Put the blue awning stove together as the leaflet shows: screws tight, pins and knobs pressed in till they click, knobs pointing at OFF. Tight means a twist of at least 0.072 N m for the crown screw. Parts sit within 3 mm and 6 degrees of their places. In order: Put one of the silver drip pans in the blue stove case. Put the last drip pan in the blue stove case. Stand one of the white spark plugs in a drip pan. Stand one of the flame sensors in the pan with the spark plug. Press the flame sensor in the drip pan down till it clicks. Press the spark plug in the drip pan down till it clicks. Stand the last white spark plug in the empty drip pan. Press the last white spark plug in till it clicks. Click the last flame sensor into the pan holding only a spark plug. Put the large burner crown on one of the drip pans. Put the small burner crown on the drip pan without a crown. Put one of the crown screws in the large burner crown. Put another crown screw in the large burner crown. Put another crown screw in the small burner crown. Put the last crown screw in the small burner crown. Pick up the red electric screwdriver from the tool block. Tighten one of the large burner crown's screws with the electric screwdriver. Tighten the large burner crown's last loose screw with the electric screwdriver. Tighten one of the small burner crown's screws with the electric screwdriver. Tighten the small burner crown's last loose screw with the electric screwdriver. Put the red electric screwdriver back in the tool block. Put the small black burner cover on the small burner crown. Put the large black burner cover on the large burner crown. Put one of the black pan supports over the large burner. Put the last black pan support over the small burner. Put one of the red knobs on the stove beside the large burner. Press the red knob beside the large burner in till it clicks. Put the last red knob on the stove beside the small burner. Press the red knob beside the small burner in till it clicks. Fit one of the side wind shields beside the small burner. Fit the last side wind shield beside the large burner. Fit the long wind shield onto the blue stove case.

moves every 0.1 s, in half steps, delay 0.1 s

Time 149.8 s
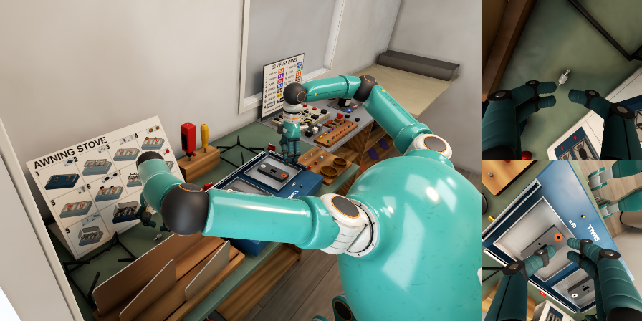C533 R544647479503600491531490405016t500483646i512516646m488515647e610593518 L441675422500600500401500514016t500518630i512485630m488485631e475597357

Lt500498501i500499501m500499501
hold
Lt500500501m500498501
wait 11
L500516500
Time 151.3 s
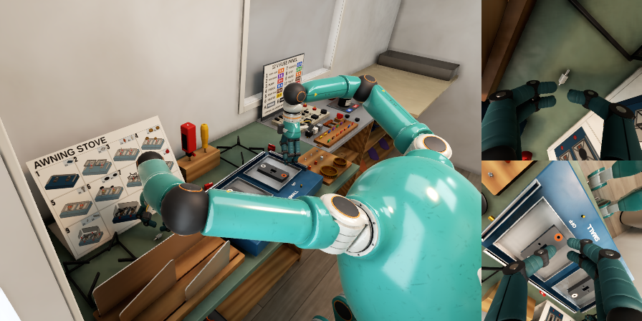C533 R544647479503600491531490405016t500483646i512516646m488515647e610593518 L441675422500600500401500514014t500516629i512486631m488485631e474597357

L500530500
L500536498500498500500
L498532500
L500526500
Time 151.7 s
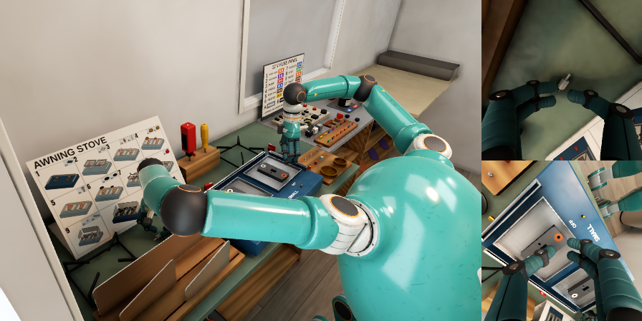C533 R544647479503600491531490405016t500483646i512516646m488515647e610593518 L441681422500600500401500514014t500516629i512486631m488485631e474598358

L500520498
hold
hold
L500500500
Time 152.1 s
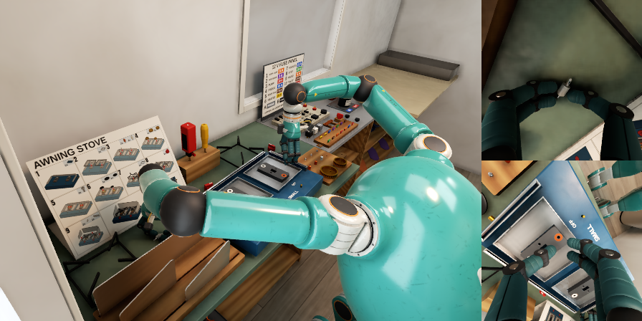C533 R544647479503600491531490405016t500483646i512516646m488515647e610593518 L441685422500600500401500514014t500516629i512486631m488485631e473599359

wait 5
Lt500495500i500505500m500505500
hold
Lt500495500i500505500m500505500
Lt500496500i500505500m500505500
Lt500500499i500501499m500501499
Lt500500498i500501498m500501498
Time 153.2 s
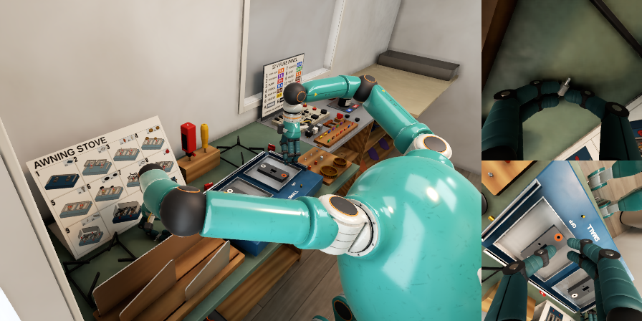C533 R544647479503600491531490405016t500483646i512516646m488515647e610593518 L441685422500600500401500514005t500512630i512490631m488489631e473599359

hold
Lt500497499i500502499m500502500
hold
hold
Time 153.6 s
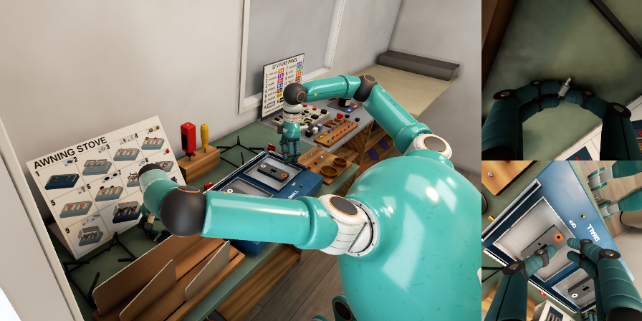C533 R544647479503600491531490405016t500483646i512516646m488515647e610593518 L441685422500600500401500514006t500513629i512490630m488490630e473599359

Lt500498499m500502499
Li500503499m500498500
Lm500498501
Lm500497501
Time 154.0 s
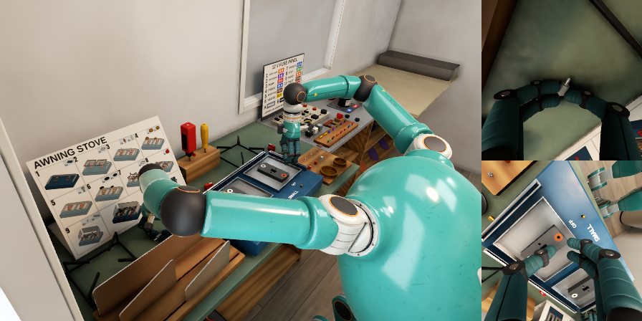C533 R544647479503600491531490405016t500483646i512516646m488515647e610593518 L441685422500600500401500514005t500512629i512490631m488490631e473599359

Lm500497501
Lm500497501
Lm500497501
Lm500497501
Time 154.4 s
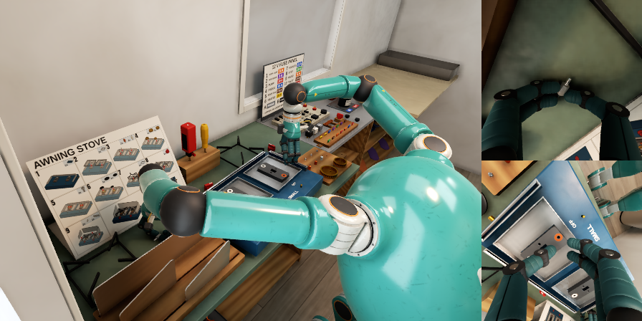C533 R544647479503600491531490405016t500483646i512516646m488515647e610593518 L441685422500600500401500514006t500512629i512490631m488486632e473599359

Lm500497501
hold
hold
L500496500
L500490500
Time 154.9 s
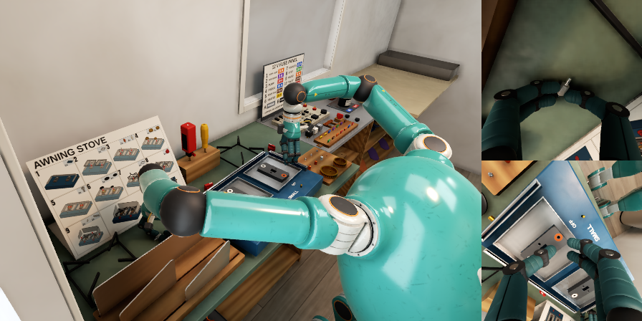C533 R544647479503600491531490405016t500483646i512516646m488515647e610593518 L441685422500600500401500514008t500512629i512490631m488484633e473599359

L500488500m500497501
L500490500
L500494500m500497501
Lm500497501
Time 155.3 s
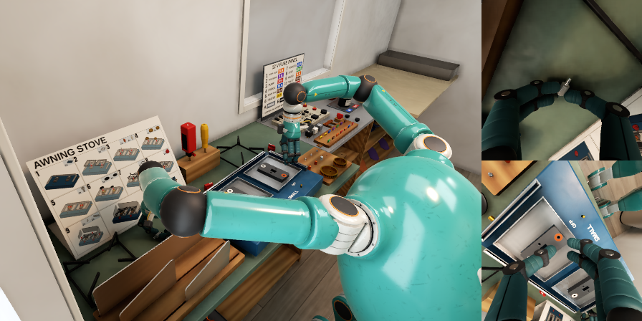C533 R544647479503600491531490405016t500483646i512516646m488515647e610593518 L441682422500600500401500514009t500512629i512490631m488481634e474599358

Lm500497501
Lm500497501
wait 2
L504476504
L514452508504500498500e506482490
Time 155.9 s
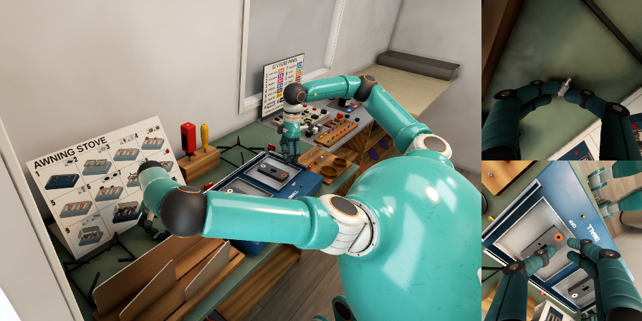C533 R544647479503600491531490405016t500483646i512516646m488515647e610593518 L441682422500600500401500514011t500512629i512490631m488478635e474599358

L538440520510500492500
L560438532516502488500
L570436538520502486500
L572436540520502484500
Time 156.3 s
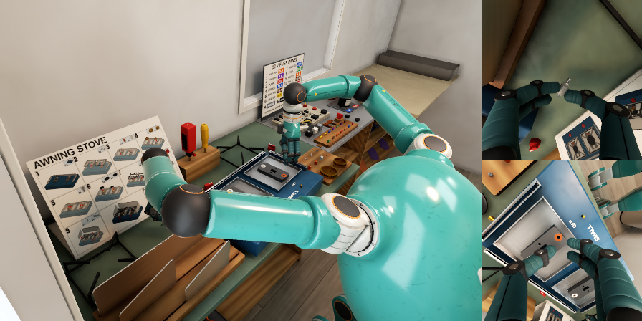C533 R544647479503600491531490405016t500483646i512516646m488515647e610593518 L449670426505600507401504514011t500512629i512490631m488478635e475595354

L574444540520502484500
L578450544522502484500
L584462546522502482500
L586472546520502482500
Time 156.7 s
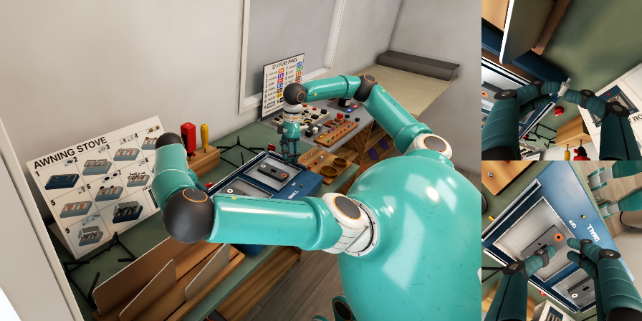C533 R544647479503600491531490405016t500483646i512516646m488515647e610593518 L466657435516596523402512517011t500512629i512490631m488478635e477594350

L588486548520502484500e502494502
L590496550520502484500e500494506
L590498550520502484500e498496508
L590502548520502484500
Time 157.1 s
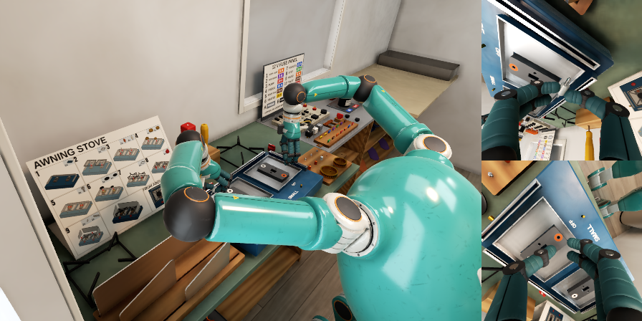C533 R544647479503600491531490405016t500483646i512516646m488515647e610593518 L486653446528589536405521521011t500512629i512490631m488478635e477593351

L588502548520502484500
L584502546520502486500
L568506536516500488500
L546510524512500490500
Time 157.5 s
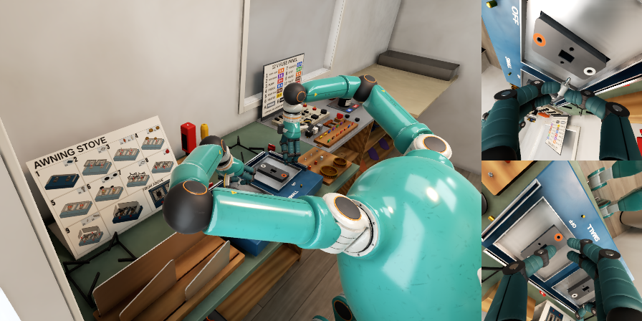C533 R544647479503600491531490405016t500483646i512516646m488515647e610593518 L505654457538579548408528526011t500512629i512490631m488478635e476593355

L524506514
hold
hold
hold
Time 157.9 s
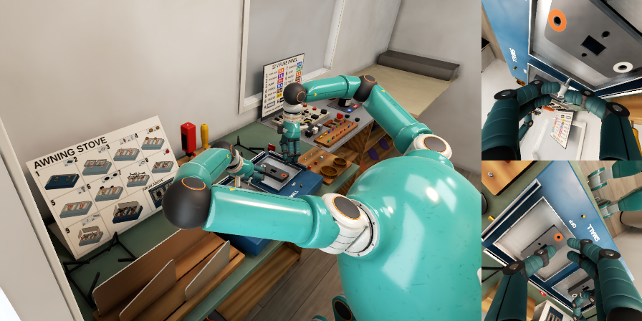C533 R544647479503600491531490405016t500483646i512516646m488515647e610593518 L512655461541574552409531528011t500512629i512490631m488478635e475594358

hold
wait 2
L500512500
L500522498500502500500
L500526498
